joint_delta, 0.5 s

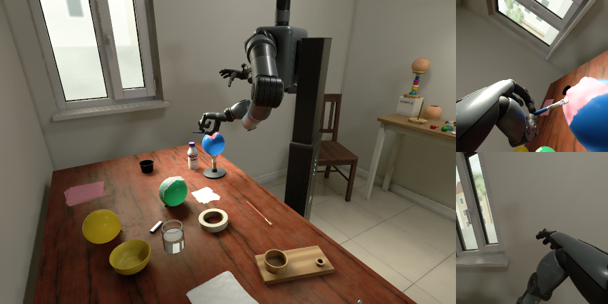R joints -22 32 -1 130 4 -30 78, 533 -318 402, 67 48 -56, 72 -61 34, 96, tips 17 -36 107, 32 130 106, 6 131 107, -20 131 104. L joints -39 60 -44 133 -67 -76 95, 295 289 256, 37 43 -82, -86 -18 -48, 0, tips 17 -36 107, 24 -52 109, 6 -45 63, -14 -43 56. Torso joints 829. Base. Camera -357 1213 648, 45 -80 -40, -87 -49 -1

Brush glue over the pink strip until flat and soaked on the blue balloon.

Rt500499498i500500500m500500500r500501500 L448577560478518591693501t501497499i499505497m500500500r500500500 B500500500
